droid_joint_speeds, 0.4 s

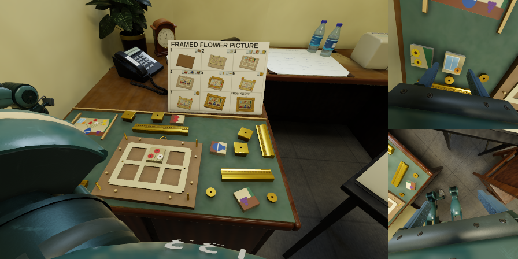R joints 116 50 -93 117 -67 97 -112, 373 -185 1047, 0 0 -100, 0 -100 0, 110. L joints 75 121 -102 97 95 -64 6, 146 643 810, 0 0 -100, 53 -85 -1, 66. Torso joints 340. Base. Head 37 43. Camera 95 50 1273, 58 44 -68, 61 -80 0

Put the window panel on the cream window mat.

[0.00, 0.00, 0.00, 0.00, 0.00, 0.00, 0.00, 0.00, 0.01, -0.10, -0.20, -0.08, 0.00, 0.20, 0.00, 0.40, 0.000, 0.000, 0.000, 0.000, 0.00, 0.00]
